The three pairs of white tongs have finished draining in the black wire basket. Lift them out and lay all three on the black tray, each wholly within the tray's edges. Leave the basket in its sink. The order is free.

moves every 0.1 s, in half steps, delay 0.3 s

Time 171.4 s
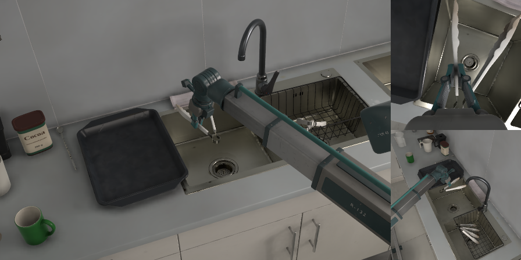C543 R483789571480595525578500563007e514738539

R356514481502480502500
R371526483500484502500
R391534485500488500500
R422536490500492500500
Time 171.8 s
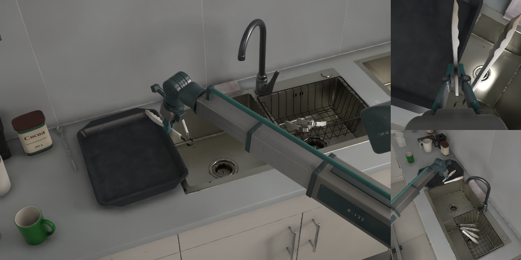C543 R459790568477595523570500571007e493738538

R449532493
R475520497
hold
R498504500
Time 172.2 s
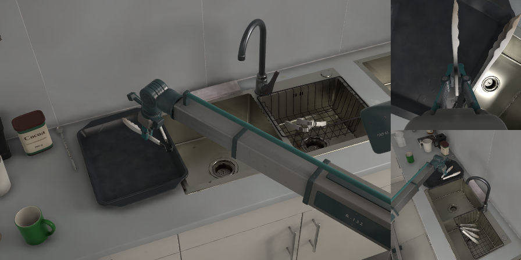C543 R441795565476595522565499576007e476742537

hold
hold
R498510498
R497520496
R495534495
